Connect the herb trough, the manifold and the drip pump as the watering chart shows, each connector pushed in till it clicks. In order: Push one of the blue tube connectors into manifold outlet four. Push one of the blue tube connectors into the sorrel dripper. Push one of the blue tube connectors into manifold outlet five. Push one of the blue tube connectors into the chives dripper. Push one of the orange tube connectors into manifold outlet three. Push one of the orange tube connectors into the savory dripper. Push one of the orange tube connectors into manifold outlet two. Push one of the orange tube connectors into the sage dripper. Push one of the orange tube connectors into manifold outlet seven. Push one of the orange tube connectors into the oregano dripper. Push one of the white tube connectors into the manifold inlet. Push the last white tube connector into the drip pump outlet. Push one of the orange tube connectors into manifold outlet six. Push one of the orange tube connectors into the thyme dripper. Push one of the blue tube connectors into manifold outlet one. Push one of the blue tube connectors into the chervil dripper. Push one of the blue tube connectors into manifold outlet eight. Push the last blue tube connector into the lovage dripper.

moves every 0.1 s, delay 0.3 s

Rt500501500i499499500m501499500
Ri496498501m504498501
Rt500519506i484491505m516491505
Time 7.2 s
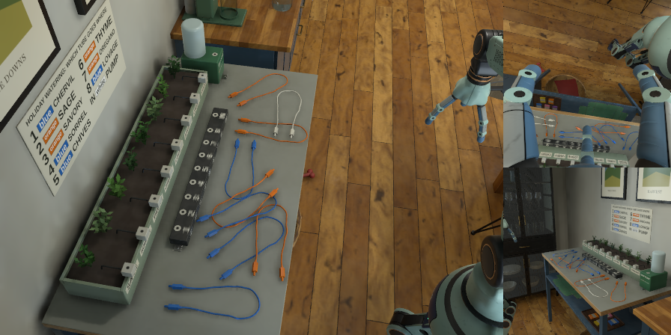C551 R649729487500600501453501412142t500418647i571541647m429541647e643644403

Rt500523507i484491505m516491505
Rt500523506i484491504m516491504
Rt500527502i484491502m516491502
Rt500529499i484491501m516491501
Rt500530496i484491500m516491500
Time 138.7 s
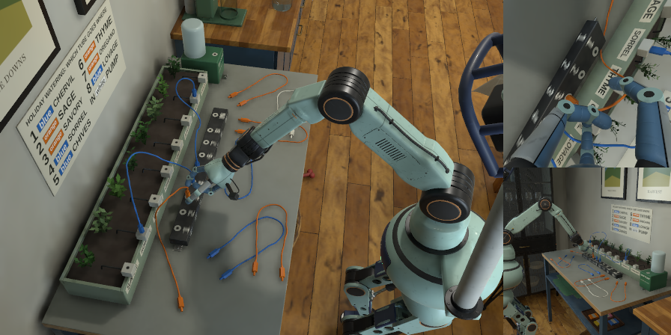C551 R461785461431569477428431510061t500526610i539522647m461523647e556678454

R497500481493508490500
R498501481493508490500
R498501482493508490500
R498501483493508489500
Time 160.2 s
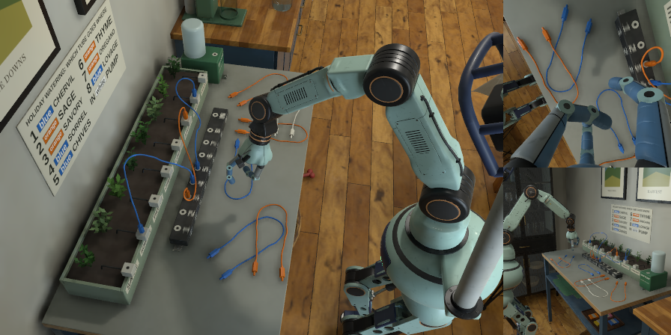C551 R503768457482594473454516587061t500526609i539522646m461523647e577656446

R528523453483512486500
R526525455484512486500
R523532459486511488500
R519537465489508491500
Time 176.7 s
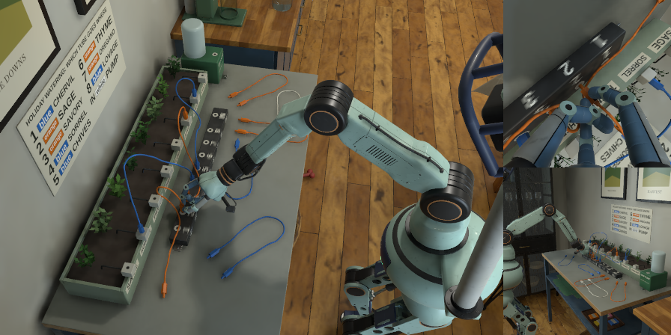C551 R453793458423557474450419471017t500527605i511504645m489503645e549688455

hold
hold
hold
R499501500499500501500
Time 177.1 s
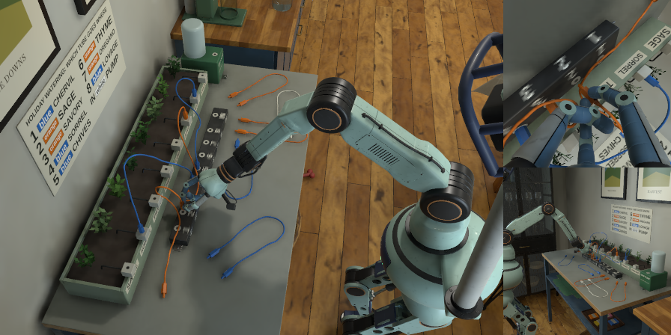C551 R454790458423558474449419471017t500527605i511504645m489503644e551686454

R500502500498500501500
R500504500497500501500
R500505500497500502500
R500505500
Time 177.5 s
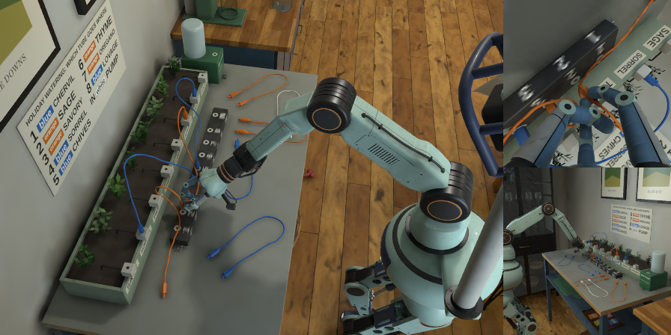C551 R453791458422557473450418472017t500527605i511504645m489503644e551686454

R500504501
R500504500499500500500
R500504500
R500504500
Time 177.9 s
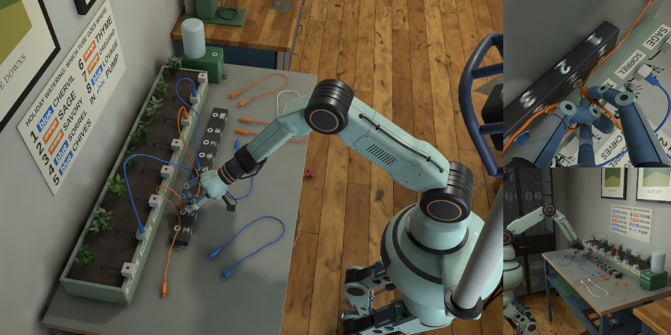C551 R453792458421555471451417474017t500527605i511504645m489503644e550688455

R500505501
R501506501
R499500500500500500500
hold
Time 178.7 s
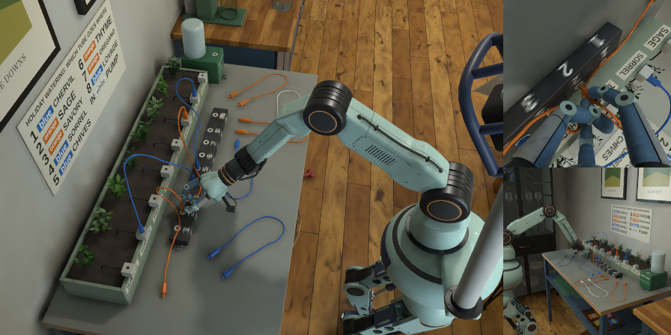C551 R453794458421554471452416475017t500527605i511504645m489504645e549689456

hold
hold
hold
R500498500
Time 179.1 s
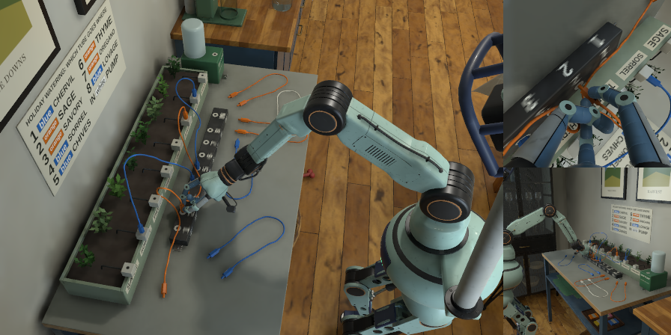C551 R453794458421554471452416475017t500527605i511504645m490504645e549689456

R499495500
R499493500
R500494500
R500496500
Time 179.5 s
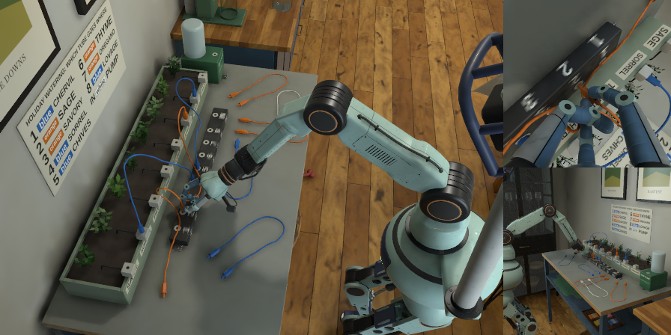C551 R453793458421554471451416475017t500527605i511504645m490503645e549689456

hold
hold
hold
R500501500499500500500
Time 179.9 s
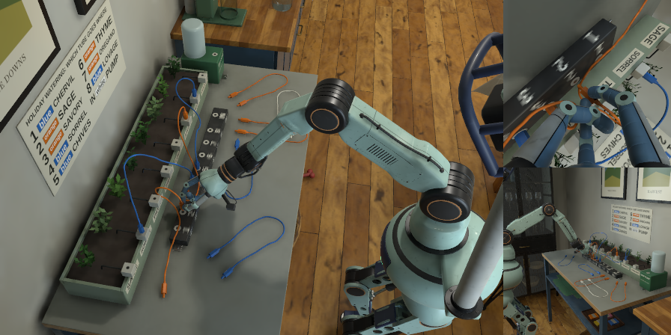C551 R453791458421554471451416475017t500527605i511503645m490503644e550687455

R500502500498500499500
R500503500496500499500
R500504500496500499500
R500504500497500500500
R500504500
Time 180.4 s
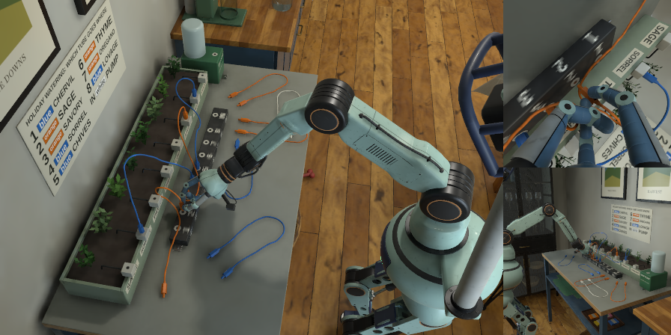C551 R453791458422554470451416477017t500527605i511503645m490503644e550688456

R500504500
R500504500
R500504500
R500505501
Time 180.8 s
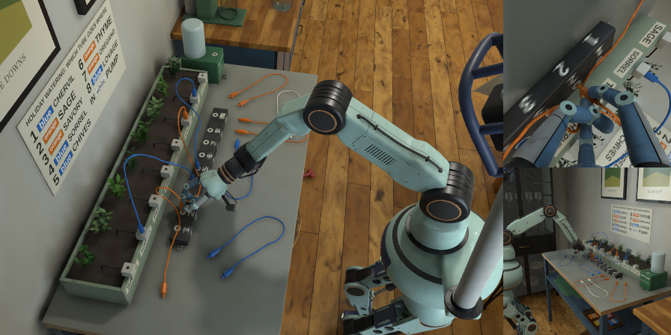C551 R453793458422553468451415480017t500527605i511503645m490503644e549690457

R500505501
R501505500
R501505500
R500506500
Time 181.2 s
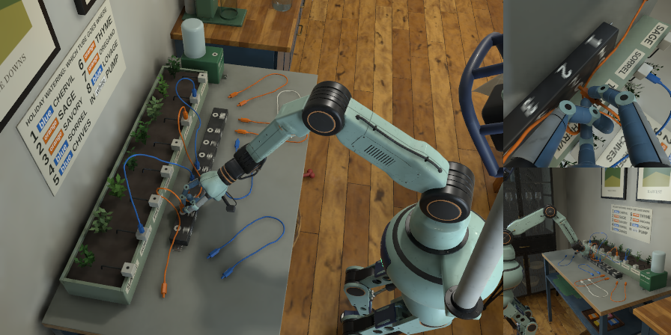C551 R453794458422553468451415480017t500527605i512504645m490504645e549691457

R500506501
R501500500
hold
hold
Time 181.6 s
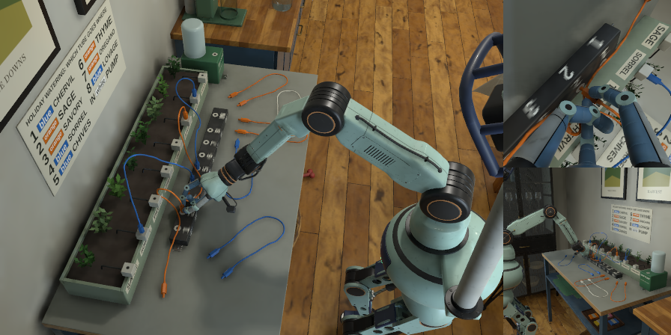C551 R453795458421553468451415480018t500527605i512505645m490506645e548692457

hold
hold
hold
R501501500t500499502i506503499m494503499
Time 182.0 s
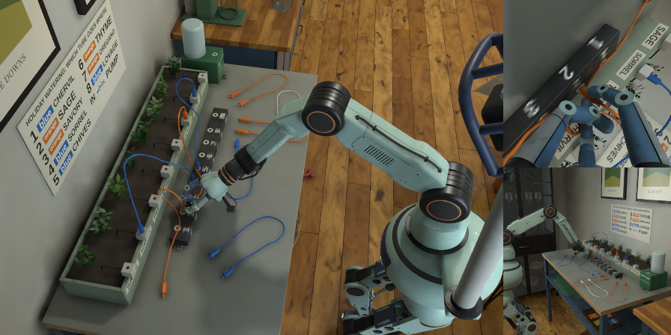C551 R453795458422553468451415480017t500527605i512503645m490505645e549691457

Rt500499503
Rt500499503i506503499m494503499
Ri507504501m492503500
Rt500499498i502503502m495502502
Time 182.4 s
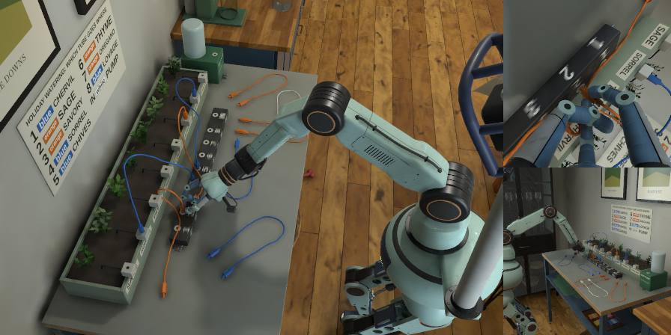C551 R454795458422553468451415480019t500527606i513504644m489506644e549691457

Ri499503502m498501502
Ri497502502m501499502
Rt500500499m501499502
hold
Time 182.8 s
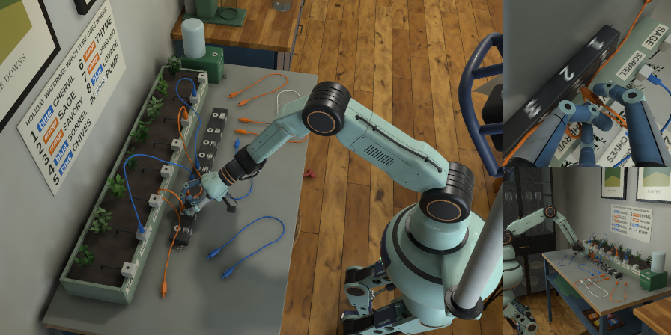C551 R454795458422553468451415480029t500526607i519508645m482511644e549691457

Rt500500501m500499501
hold
Rt500500502
R500500500t500501502
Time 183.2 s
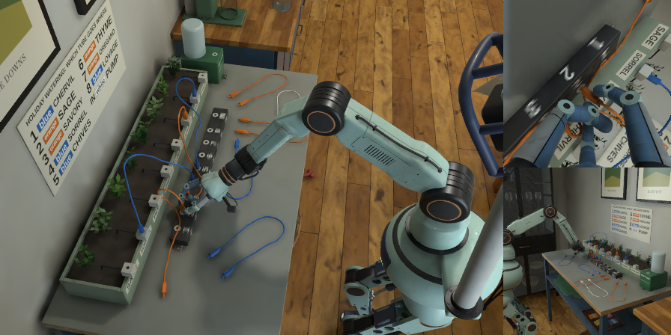C551 R454795458422553468451415480027t500526605i517510646m483511647e549691457

R498496500t500501503
R497492499
R496490499
R496490499
R497493499
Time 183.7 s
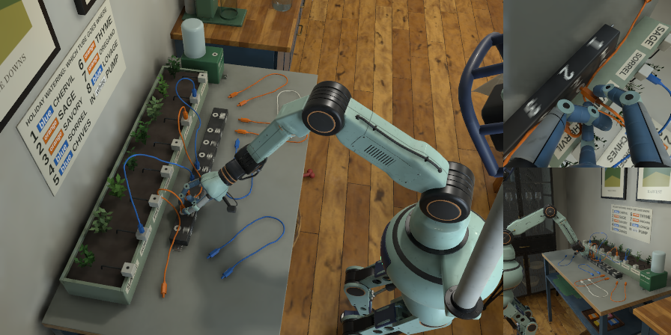C551 R454794458422553468451415480027t500526608i517509646m484511647e549691457

hold
hold
hold
Rt500501496i489493495m511493496
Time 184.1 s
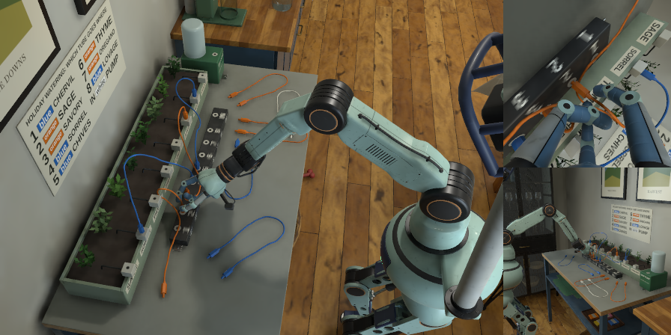C551 R452790457422553468451415480027t500526609i517510646m483510647e550689456

Rt500501497i486492493m514492493
Ri487492492m513492492
Ri487493491m513493491
Ri487494491m514494491
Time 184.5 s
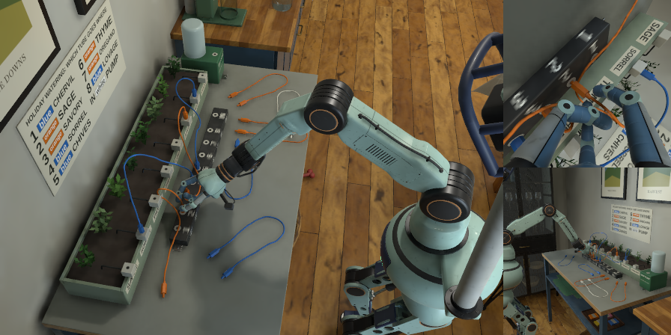C551 R452790457422553468451415480024t500527608i515508646m485509646e550689456

Ri486496491m514496491
Ri485498491m515497491
hold
Rt500499497
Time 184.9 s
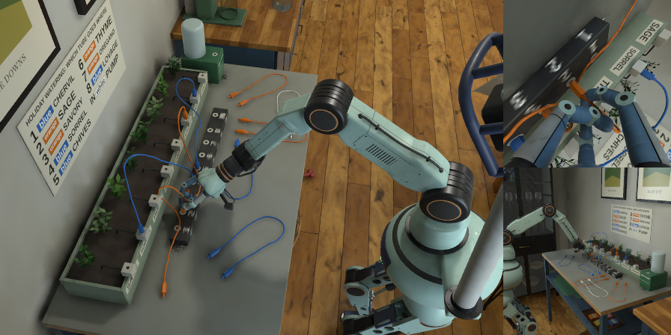C551 R452790457422553468451415480013t500528606i508502641m491502642e550689456

hold
hold
hold
R499502500
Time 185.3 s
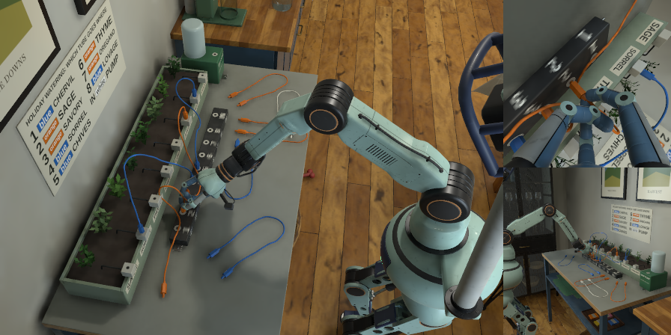C551 R452790457422553468451415480013t500527605i507502640m492502642e550689456

R497504499
R498507499
R499510499
R500513500
R499515500
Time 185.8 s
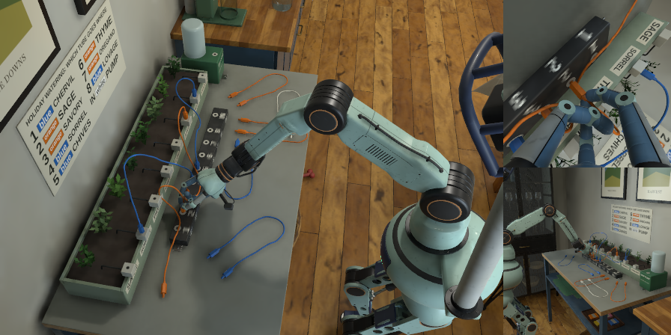C551 R451790457422553468451415480012t500527603i507503640m492503642e549689456

R499517499
R500518499t500500498
hold
R500510500t500500499
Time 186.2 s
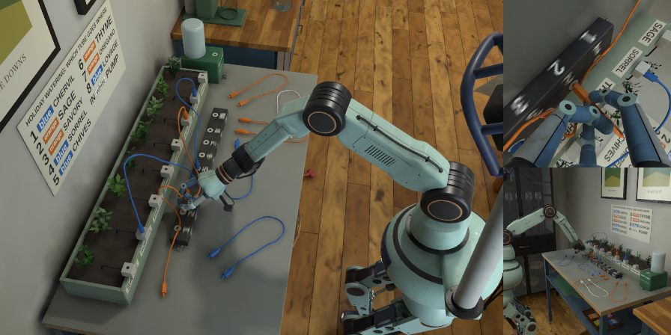C551 R451792457421552468452415480017t500526603i507508641m492508642e548691456

R500501500t500500501
R500493500
R500494500t500500502
hold
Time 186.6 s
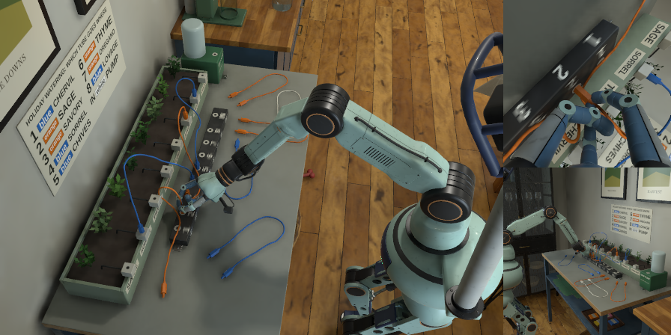C551 R451794457421552467452415480020t500527602i507511641m492512643e548693457

hold
hold
Rt500499501i503502499m498502498
Ri506504499m494504499
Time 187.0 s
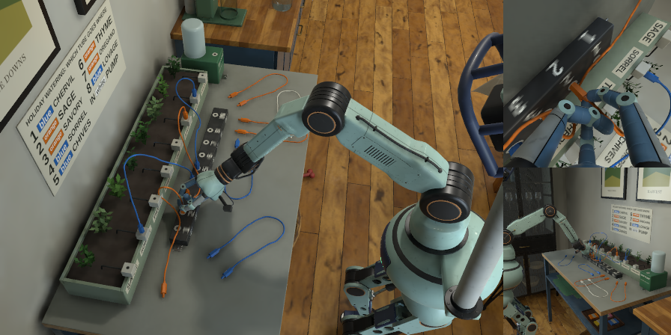C551 R451792457422553468451415480013t500527604i507504641m491504642e549690456

Ri506504499m494504499
Ri506504499m493503499
Rt500500501i509505502m492505501
Ri513507505m488507504
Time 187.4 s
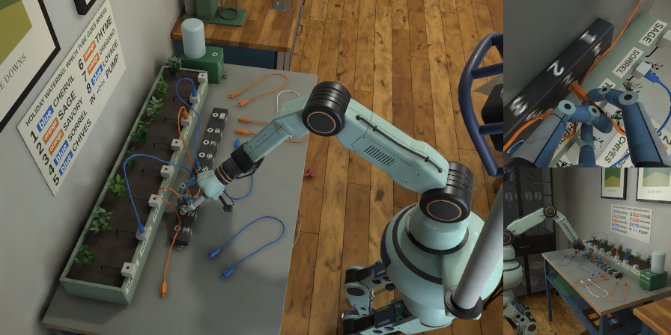C551 R451792457422553468451415480018t500526605i511506640m488506641e549690456

Rt500500502i514508505m486509505
Ri514508504m486509504
Rt500500502i514508503m487508503
Rt500500502i511507502m490506501
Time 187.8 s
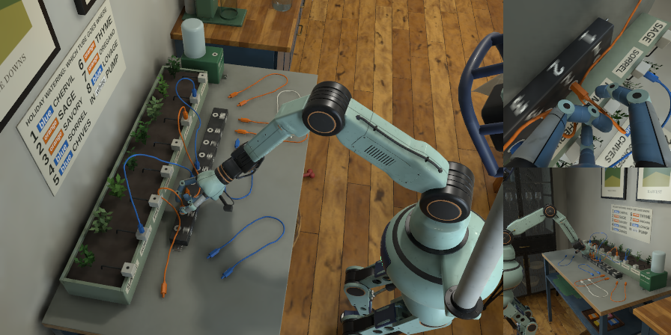C551 R451792457422553468451415480034t500526606i522512643m478512643e549690456

Rt500500502
hold
R501499500
R508492503
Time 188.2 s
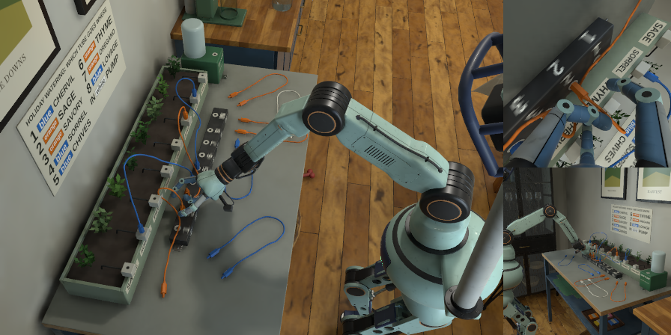C551 R451792457422553468451415480058t500526608i537521646m463521646e549690456

R516484505499502498500
R524477496494509492500
R527475484488516485500
R524478476486520482500
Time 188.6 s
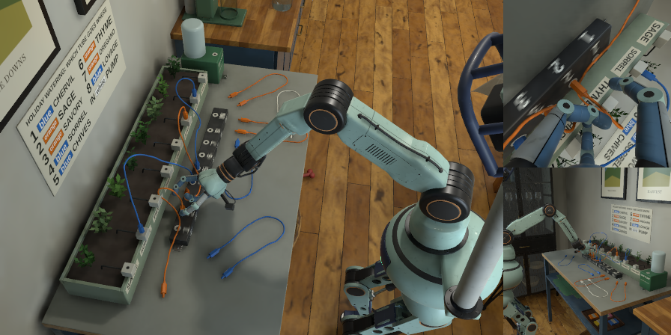C551 R454790458422553468450415480060t500526609i539523646m461522646e550689456

R518485475486520481500
R513489477487518483500
R510491481490515486500
R509492483491512488500
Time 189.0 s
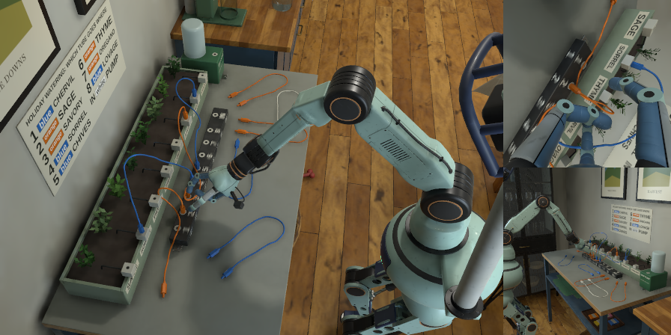C551 R464781451427564476432427508061t500526609i539523646m461522646e558673449

R508493485492511489500
R506494488493510490500
R505495488493509491500
R504495488494509492500
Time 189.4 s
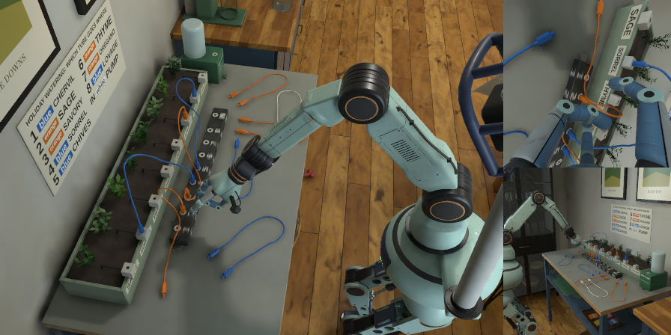C551 R469777443437575480424445534061t500526609i539523646m461522646e564666442

R504496488494509492500
R503496489493509492500
R502496489493509492500
R500497488493510491500
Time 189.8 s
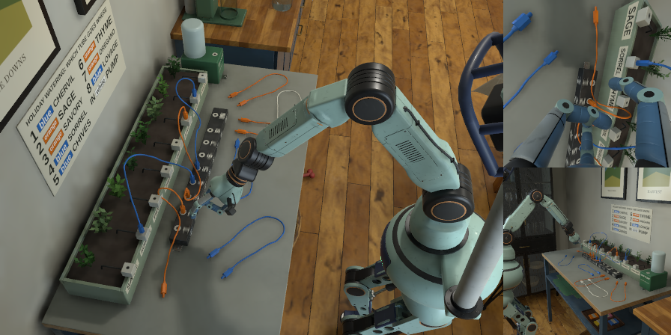C551 R471775438444581481424458550061t500526609i539523646m461522646e566663439

R499497488493510490500
R497498487493511489500
R494498485491513488500
R489499483489515487500
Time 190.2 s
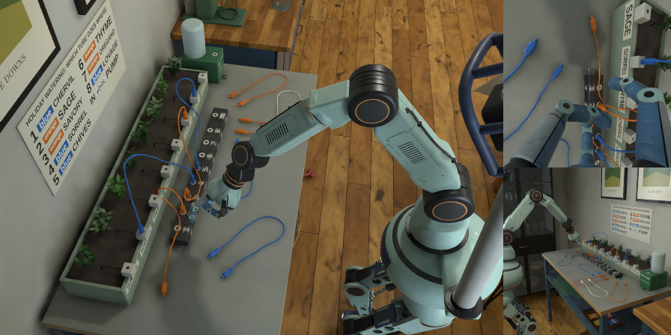C551 R472773433452585480428474564061t500526609i539523646m461522646e566662436

R484501481488517485500
R477502478487519483500
R470504476486522481500
R466505474484523480500
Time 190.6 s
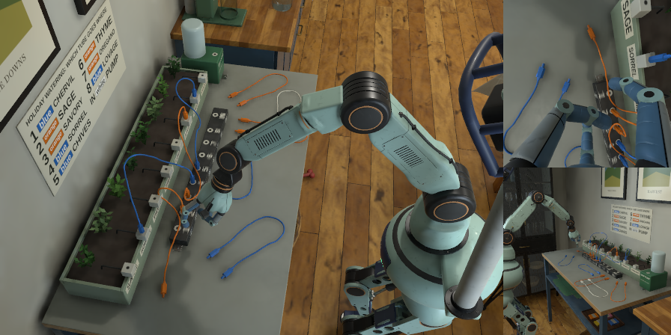C551 R469773426464590476439497579061t500526609i539523646m461522646e563665434

R465506474483524480500
R466507475484523480500
R470509476485521482500
R475517478487518486500
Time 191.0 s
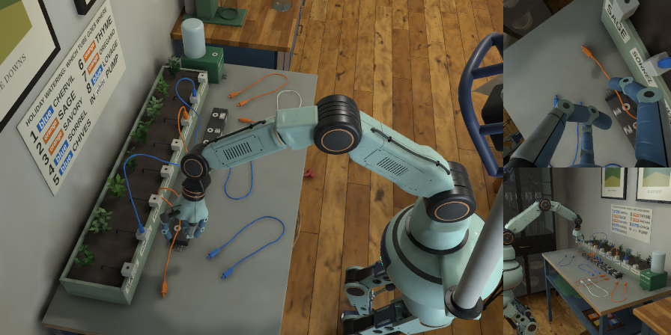C551 R456774415481592465472529591061t500526609i539523646m461522646e550680433

R481524483490513490500
R489525489494507495500
R496521495
R499511498
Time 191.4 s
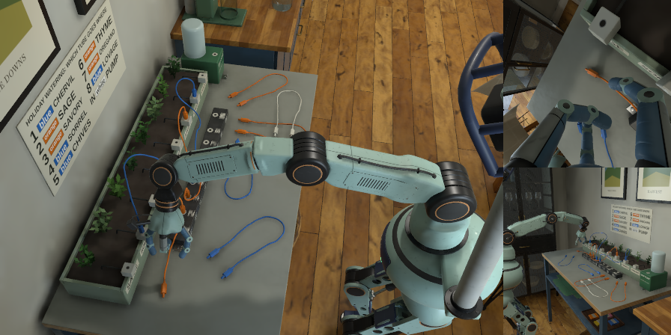C551 R445780405492587451508549587060t500526609i539523647m461522646e536708432

hold
R499500500500500500500
R499500500
hold
